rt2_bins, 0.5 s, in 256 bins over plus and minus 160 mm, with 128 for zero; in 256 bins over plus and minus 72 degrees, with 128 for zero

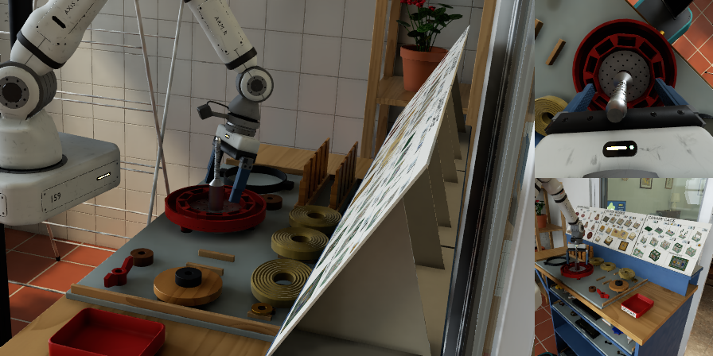R 456 138 90, -16 -23 -96, -81 59 -1, 110. Base. Camera 1111 -1098 604, -39 86 -33, 90 43 6

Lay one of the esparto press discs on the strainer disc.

0 155 125 183 134 127 141 0 128 128 128
